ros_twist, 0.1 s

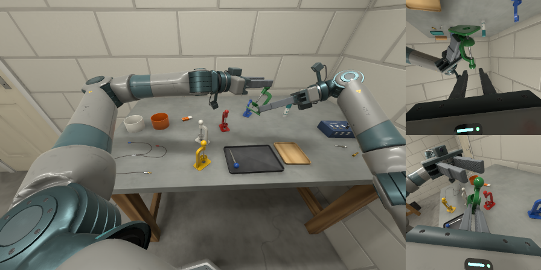R 677 115 1017, -35 83 -43, 89 16 -42, 9. L 696 137 1115, 80 -60 -10, 59 80 -6, 34. Camera 129 48 1280, 65 42 -63, 54 -84 0

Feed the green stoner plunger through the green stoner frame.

right_twist: {linear: {x: 0.067, y: -0.010, z: -0.072}, angular: {x: -0.27, y: -0.30, z: -0.29}}
right_gripper: {position: 0.000}
left_twist: {linear: {x: 0.031, y: 0.043, z: -0.027}, angular: {x: -0.38, y: 0.40, z: 0.30}}
left_gripper: {position: 0.034}
